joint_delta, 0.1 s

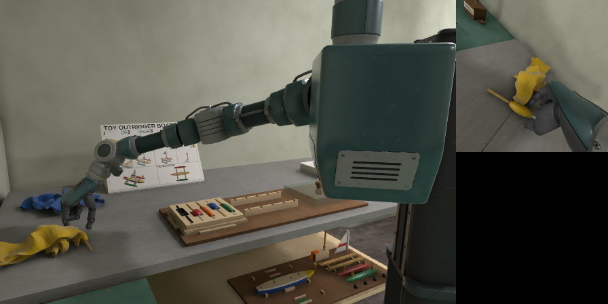R joints 74 28 -90 39 117 -48 -53, 722 -184 36, -1 0 -100, 65 76 -1, 17, tips 15 24 125, 15 69 125, 6 43 74, -10 40 66, -21 39 59. Torso joints 709. Base. Camera 153 559 422, 18 -96 -20, -98 -19 1

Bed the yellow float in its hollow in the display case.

R494496504492501502493499t500500500i500500500m500500499r500500500l500500500 B500500500
